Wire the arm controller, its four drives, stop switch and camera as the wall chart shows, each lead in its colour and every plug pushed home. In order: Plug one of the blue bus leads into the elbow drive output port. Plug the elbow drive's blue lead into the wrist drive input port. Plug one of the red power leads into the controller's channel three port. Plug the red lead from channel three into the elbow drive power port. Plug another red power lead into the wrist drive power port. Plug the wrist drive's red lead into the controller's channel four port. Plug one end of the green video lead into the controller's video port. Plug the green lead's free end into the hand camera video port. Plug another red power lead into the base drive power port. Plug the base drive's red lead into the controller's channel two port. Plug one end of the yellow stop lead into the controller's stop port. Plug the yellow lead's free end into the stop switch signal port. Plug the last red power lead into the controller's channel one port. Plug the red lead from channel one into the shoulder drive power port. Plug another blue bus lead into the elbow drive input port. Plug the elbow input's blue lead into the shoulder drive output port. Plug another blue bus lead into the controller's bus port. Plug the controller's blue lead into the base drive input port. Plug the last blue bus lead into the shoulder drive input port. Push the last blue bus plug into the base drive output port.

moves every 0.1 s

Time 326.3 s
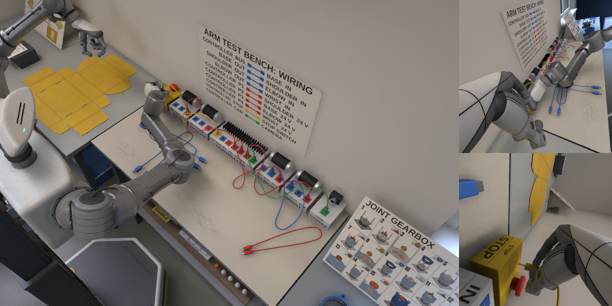C552 R423792568546547575415499553000t518540622i519562623m507549567r489547560e454764437 L362735556500594465400500501010t517468622i518430624m507453580r489457571e272719527

R500500499502500499500t501514494
R500502499504500498500t501514494
R500503500505500498500t501514494
R500502500505500499500t501514494
R500503499t501514494
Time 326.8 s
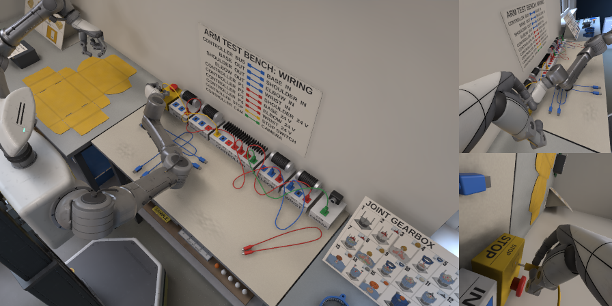C552 R423794569547542578415498552000t518540622i520562624m507549567r489546560e451769435 L362735556500594465400500501010t517468622i518430624m507453580r489457571e272719527

R500503498t501514494
R500502498t501514494
R500502498t501514494
R500503499t501514494
R500503499t501514494
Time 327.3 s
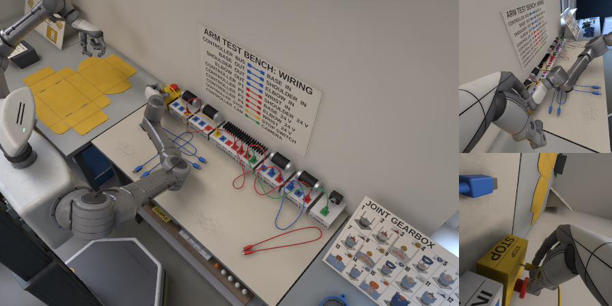C552 R423796568547541578415497552000t518540622i520562624m507549567r489546560e450771435 L362735556500594465400500501010t517468622i518430624m507453580r489457571e272719527

R501502498t501514494
Rt501517492i502483490
R501501499t502521490i503480488
Rt502524488i503477485
Rt503527486i503475483
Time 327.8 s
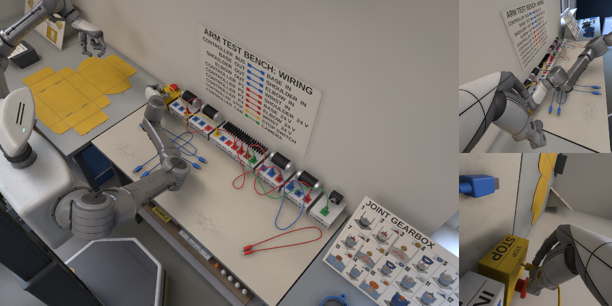C552 R423796568547541578415497552000t518540622i520561623m507549567r489546560e449772435 L362735556500594465400500501010t517468622i518430624m507453580r489457571e272719527

R500501498t504530483i506473481
R500504498t504531482i506472480
R500507499t504531482
R500507499t504531482
R500507499500500500500t504531482
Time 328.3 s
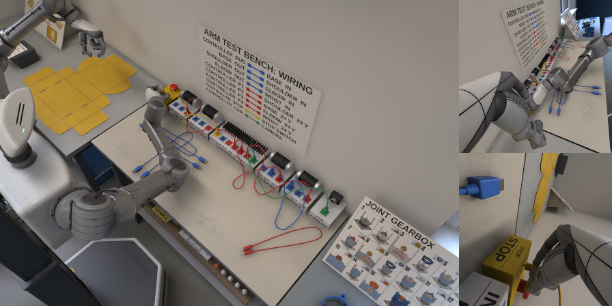C552 R423798568547541578415498552000t518540622i519561623m507549567r489546560e448773434 L362735556500594466400500501010t517468622i518430624m507453580r489457571e272719527

R500509499t504531482
R501509499t504531482
R501507500t504531482
Rt504531482
Rt504531483i507472479
Rt504531483
Rt504531483
Rt504531483
Rt503523489i505479487
R500503498500500500500t500507498i501493497
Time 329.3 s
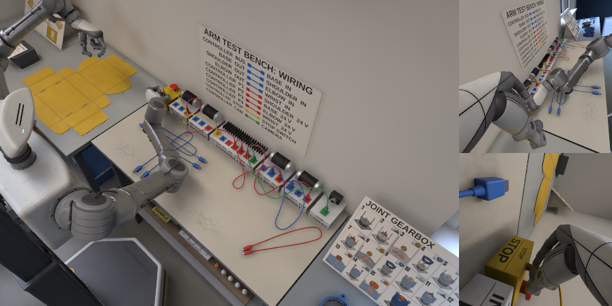C552 R423799568547541579415498552000t518540622i519561623m507549567r489546560e447774434 L362735556500594466400500501010t517468622i518430624m507453580r489457571e272719527

R500500498t500499500i500501500
R500499498
R501498498i500501500
R500496498t500499500i500501500
R499493497t500497500i500503500
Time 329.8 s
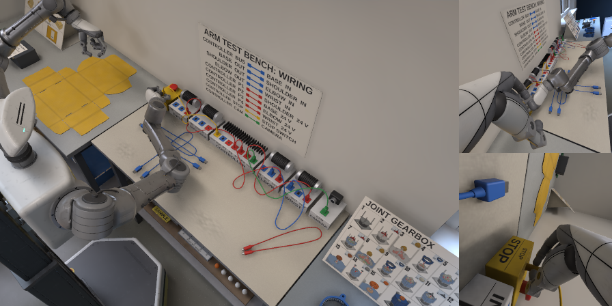C552 R423799568547541578415498552002t518538622i519563623m507549567r489546560e448774434 L362735556500594465400500501010t517468622i518430624m507453580r489457571e272719527

R496490493t499494500i499506500m500499504r500499504
R493487487m500498508r500497507
R490481483m500498508r500497507
R488474480t500499500m500499507r500499506
R489466477497502501500m500500505r500500504
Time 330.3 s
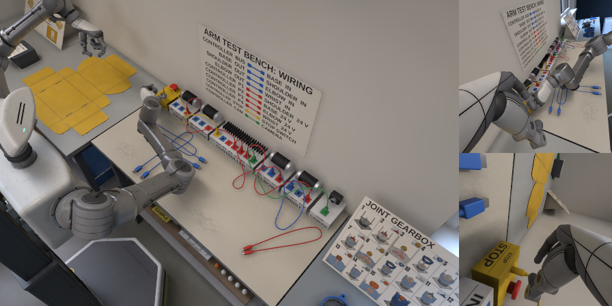C552 R419790561547541579415498552009t517532622i518569623m507546576r489543568e455772431 L362735556500594465400500501010t517468622i518430624m507453580r489457571e272719527

R494462474494504503500m500500502r500500503e523472502
R508465467492506505500m500501502
R521471460490508507500
R527475458489508508500
R530477458488509509500
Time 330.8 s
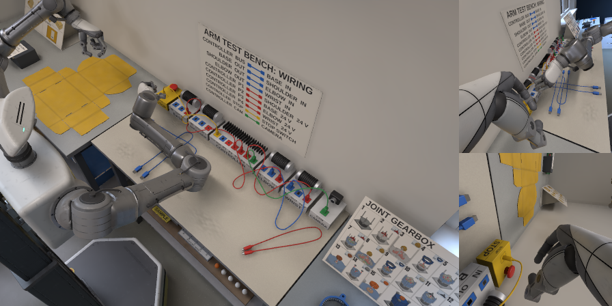C552 R424774542550556566421497561010t517532622i518569623m507547580r489543571e471759426 L362735556500594465400500501010t517468622i518430624m507453580r489457571e272719527

R531479458488510509500
R531479458488510510500
R531480459488510511500
R532480460487511512500
R532481461488511512500e524476476
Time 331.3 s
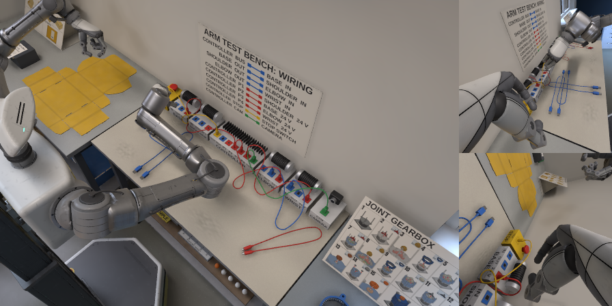C552 R441764519546578543434498575010t517532622i518569623m507547580r489543571e486749413 L362735556500594465400500501010t517468622i518430624m507453580r489457571e272719527

R532482461488510512500
R532483461489510513500
R532483461490511514500
R532483461490511514500
R532484461490511515500
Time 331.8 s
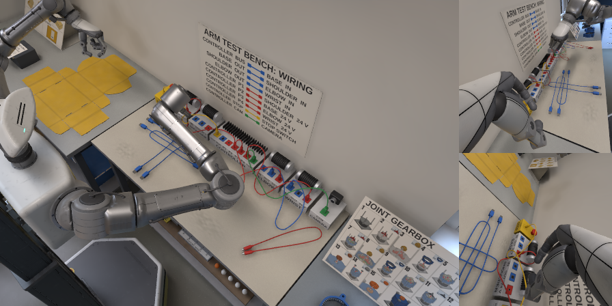C552 R458756497531593519450498587010t517532622i518569623m507547580r489543571e497739395 L362735556500594465400500501010t517468622i518430624m507453580r489457571e272719527

R533484461491511515500
R534484460492510515500
R535484459493510516500
R535484459493511516500
R536484458494510515500
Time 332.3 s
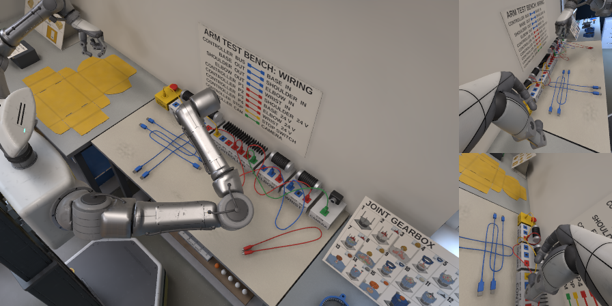C552 R473749477508600504466499594010t517532622i518569623m507547580r489543571e503732372 L362735556500594465400500501010t517468622i518430624m507453580r489457571e272719527

R536484457495510515500
R537485457495510515500
R536485457496509514500
R535485457497508513500
R534486458498507512500
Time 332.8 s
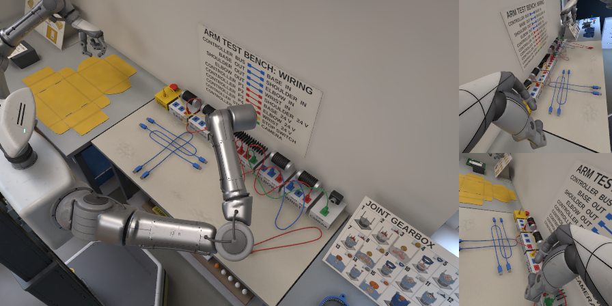C552 R493740451479598497485499599010t517532622i518569623m507547580r489543571e502726348 L362735556500594465400500501010t517468622i518430624m507453580r489457571e272719527

R531488463498506510500
R527489468498505508500
R521491474499503505500
R515493479499501503500
R508495488
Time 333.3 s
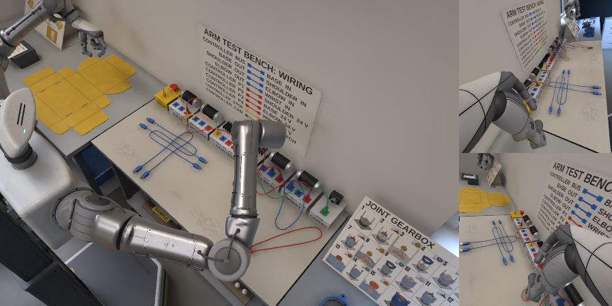C552 R505735435466594498492500600010t517532622i518569623m507547580r489543571e499723336 L362735556500594465400500501010t517468622i518430624m507453580r489457571e272719527

hold
hold
hold
hold
hold
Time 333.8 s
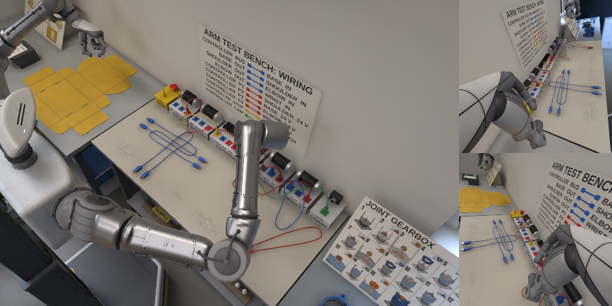C552 R506735435466594497492500600010t517532622i518569623m507547580r489543571e499722336 L362735556500594465400500501010t517468622i518430624m507453580r489457571e272719527

B500495500
B500488500
B500480500
B500473500
B500465501
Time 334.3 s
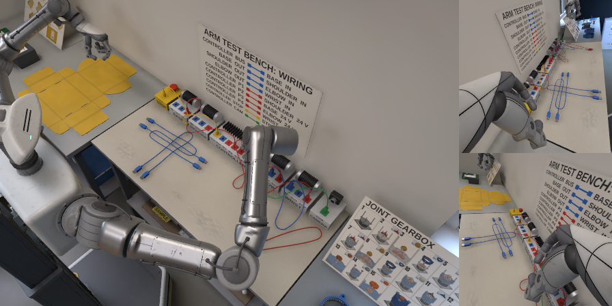C552 R513735428466594497492500600010t517532622i518569623m507547580r489543571e505722330 L369735549500594465400500501010t517468622i518430624m507453580r489457571e278719522

B500458501
B500452500
B500447500
B500441500
B500438500
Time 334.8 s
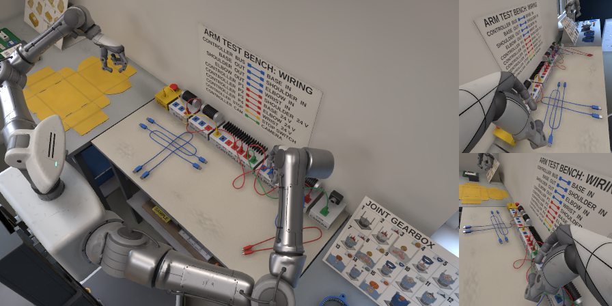C552 R532734411466594497492500600010t517532622i518569623m507547580r489543571e526722311 L388735532500594465400500501010t517468622i518430624m507453580r489457571e298719503

B500435500
B500432500
B501430500
B501430500
B500430501
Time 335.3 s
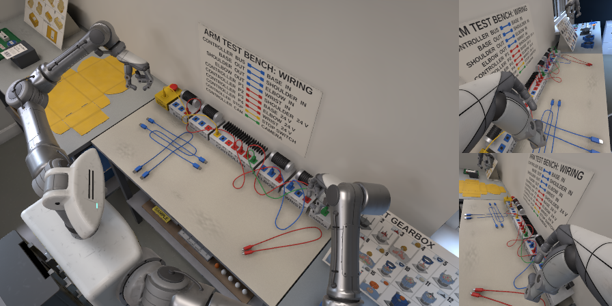C552 R562735382466594497492500600010t517532622i518569623m507547580r489543571e553722286 L418735504500594465400500501010t517468622i518430624m507453580r489457571e325719477

B500432501
B500434500
B500437500
B500441500
B500446500
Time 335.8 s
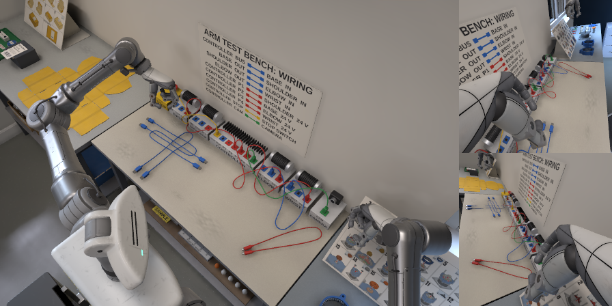C552 R588735358466594497492500600010t517532622i518569623m507547580r489543571e579722262 L444735480500594466400500501010t517468622i518430624m507453580r489457571e351719453

B500452500
B500458500
B500465500
B500472501
B500479500
